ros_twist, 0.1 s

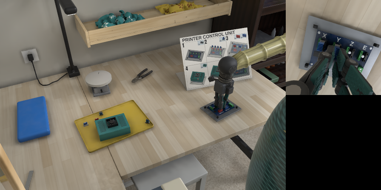R 519 -319 50, 1 0 -100, -22 -97 -1, 8. Camera 22 687 958, 57 -54 -62, -70 -71 -4

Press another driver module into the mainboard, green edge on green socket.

twist: {linear: {x: 0.000, y: -0.001, z: 0.005}, angular: {x: 0.03, y: 0.01, z: -0.01}}
gripper: {position: 0.000}
